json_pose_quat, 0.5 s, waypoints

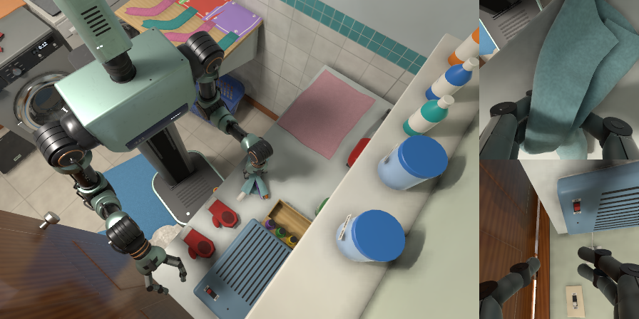R 510 -260 1093, 77 0 -64, 0 100 0, 45, tips 0 -32 145, 12 31 146, -12 30 146. L 363 219 881, 1 -8 -100, 48 88 -6, 3, tips 0 10 144, 12 -9 145, -12 -10 146. Base. Camera 611 -73 2033, -28 24 -93, 64 77 0
{"right": {"position": [0.510, -0.260, 1.093], "rotation": [0.422, 0.000, 0.907, 0.000], "gripper": 0.045, "thumb": [0.000, -0.032, 0.145], "index": [0.012, 0.031, 0.146], "middle": [-0.012, 0.030, 0.146]}, "left": {"position": [0.363, 0.219, 0.881], "rotation": [0.017, 0.247, 0.968, -0.038], "gripper": 0.003, "thumb": [0.000, 0.010, 0.144], "index": [0.012, -0.009, 0.145], "middle": [-0.012, -0.010, 0.146]}, "base": [0.000, 0.000, 0.000]}

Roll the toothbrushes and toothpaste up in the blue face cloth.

{"right": {"position": [0.510, -0.260, 1.094], "index": [0.012, 0.031, 0.147], "middle": [-0.012, 0.031, 0.146]}, "left": {"position": [0.374, 0.195, 0.881], "rotation": [0.017, 0.119, 0.991, -0.061], "gripper": 0.000, "thumb": [0.000, -0.006, 0.136], "index": [0.012, 0.003, 0.139], "middle": [-0.012, 0.003, 0.140]}}
